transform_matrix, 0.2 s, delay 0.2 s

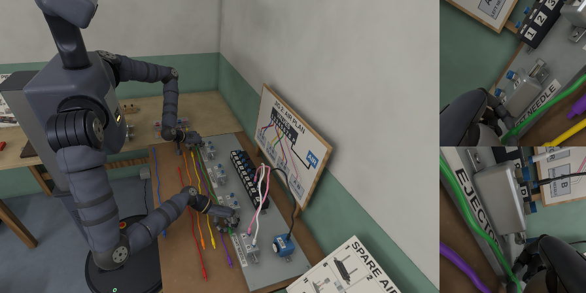R 486 -294 12, 22 -60 -77, 97 8 22, 1, tips 17 34 106, 19 57 108, 7 44 69, -10 41 62, -21 40 56. L 423 213 32, 18 36 -92, -97 -8 -22, 1, tips 17 -34 106, 18 -57 108, 7 -44 67, -10 -41 60, -21 -40 54. Base. Camera 304 -762 843, 19 75 -63, 98 -21 4
right matrix: 0.070 0.972 0.223 0.486 0.798 0.080 -0.597 -0.294 -0.598 0.219 -0.771 0.012; gripper: 0.001; thumb: 0.017 0.034 0.106; index: 0.019 0.057 0.108; middle: 0.007 0.044 0.069; ring: -0.010 0.041 0.062; little: -0.021 0.040 0.056
left matrix: 0.148 -0.973 0.177 0.423 -0.930 -0.076 0.360 0.213 -0.337 -0.218 -0.916 0.032; gripper: 0.001; thumb: 0.017 -0.034 0.106; index: 0.018 -0.057 0.108; middle: 0.007 -0.044 0.067; ring: -0.010 -0.041 0.060; little: -0.021 -0.040 0.054
base: 0.000 0.000 0.000

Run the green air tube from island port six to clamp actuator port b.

right matrix: 0.066 0.974 0.218 0.458 0.797 0.080 -0.598 -0.250 -0.600 0.214 -0.771 0.041; gripper: 0.000; thumb: 0.018 0.039 0.105; index: 0.020 0.052 0.106; middle: 0.007 0.044 0.065; ring: -0.010 0.041 0.058; little: -0.021 0.041 0.052
left matrix: 0.148 -0.973 0.178 0.430 -0.930 -0.076 0.359 0.259 -0.335 -0.219 -0.916 0.031; gripper: 0.000; thumb: 0.018 -0.035 0.106; index: 0.019 -0.054 0.107; middle: 0.007 -0.044 0.068; ring: -0.010 -0.041 0.059; little: -0.021 -0.041 0.055
